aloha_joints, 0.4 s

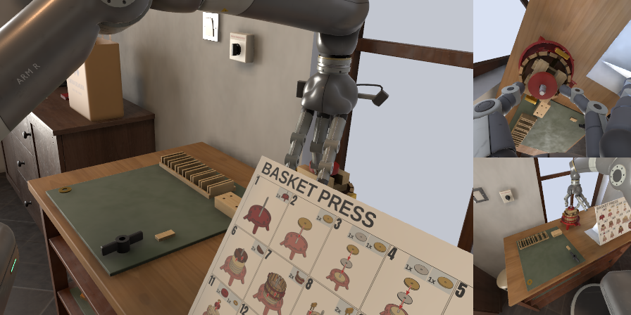R joints -26 45 -18 56 -17 97 111, 722 196 1000, 0 -1 -100, -65 -76 1, 67, tips 0 -65 176, 30 126 155, 0 24 178, -30 126 155. Torso joints 671. Base. Camera 345 -508 1316, 25 89 -38, 97 -26 3
[-0.446, 0.784, -0.315, 0.983, -0.293, 1.687, 1.944, 0.44, 0.000, -0.065, 0.176, 0.030, 0.126, 0.155, 0.000, 0.024, 0.178, -0.030, 0.126, 0.155, 0.671, 0.000, 0.000, 0.000]

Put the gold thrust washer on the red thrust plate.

[-0.444, 0.779, -0.320, 0.946, -0.317, 1.743, 1.922, 0.44, 0.000, -0.065, 0.176, 0.030, 0.126, 0.155, 0.000, 0.024, 0.178, -0.030, 0.125, 0.156, 0.671, 0.000, 0.000, 0.000]
